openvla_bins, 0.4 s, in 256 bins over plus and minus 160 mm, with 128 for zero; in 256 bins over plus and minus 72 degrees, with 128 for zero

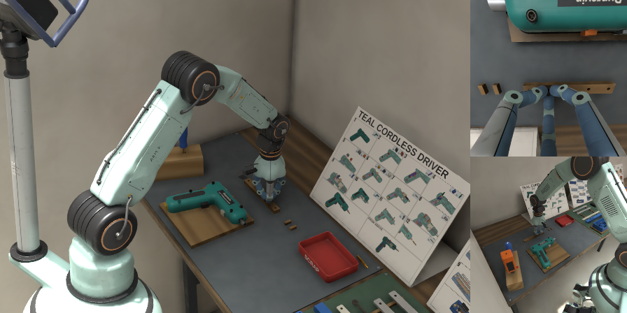R 96 114 1918, 0 80 60, 0 -60 80, 5, tips 0 -10 146, 9 5 148, -8 5 147. Base. Camera 1263, 0 -80 -59

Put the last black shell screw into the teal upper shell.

128 126 126 128 128 128 0 128 128 128 129 129 129 128 128 128 128 128 128
